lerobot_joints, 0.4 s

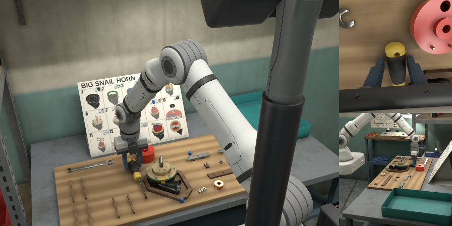R joints -20 47 92 0 41 -160, 610 204 904, 0 0 -100, 0 -100 0, 39. Torso joints 565. Base. Camera -400 420 1704, 82 -29 -50, -34 -94 -1
{"j1.pos": -20.4, "j2.pos": 46.6, "j3.pos": 92.5, "j4.pos": 0.1, "j5.pos": 41.1, "j6.pos": -159.6, "grip.pos": 36, "t1.pos": 565.4, "forward.pos": 0.0, "left.pos": 0.0, "turn_left.pos": 0.0}

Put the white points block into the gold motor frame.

{"j1.pos": -20.4, "j2.pos": 40.7, "j3.pos": 92.3, "j4.pos": 0.1, "j5.pos": 47.2, "j6.pos": -159.0, "grip.pos": 36, "t1.pos": 565.5, "forward.pos": 0.0, "left.pos": 0.0, "turn_left.pos": 0.0}
